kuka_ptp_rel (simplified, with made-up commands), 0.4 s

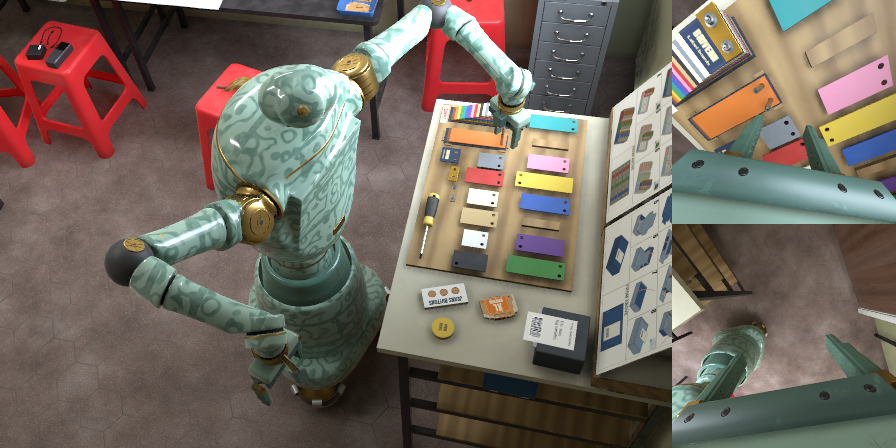R joints 35 125 -32 124 140 -83 36, 317 -474 228, 0 0 -100, 0 -100 0, 110. L joints 115 83 -117 107 115 -92 -63, 421 459 87, -1 0 -100, 91 -42 0, 56. Torso joints 260. Base. Camera 871 -901 1701, -36 45 -82, 85 51 -9

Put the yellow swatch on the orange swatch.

R: PTP_REL {A1 0.06, A2 0.03, A3 -0.07, A4 0.05, A5 -0.03, A6 0.04, A7 -0.02}
L: PTP_REL {A1 -0.76, A2 -5.87, A3 -0.74, A4 -3.89, A5 0.32, A6 2.81, A7 37.51}
L: GRIP(55.2)
